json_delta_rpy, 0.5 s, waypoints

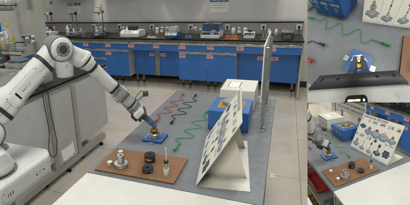R 472 581 76, 61 29 -74, 44 -90 0, 11. Base. Camera 1007 -760 677, -35 88 -32, 93 36 -4

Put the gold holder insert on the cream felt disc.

{"arm": {"position": {"x": 2.8, "y": 4.7, "z": -18.8}, "rotation": {"roll": 0.1, "pitch": -0.1, "yaw": 0.1}, "grip": 0.06}, "base": {"forward": 0.1, "left": 0.0, "turn_left": 0.0}}
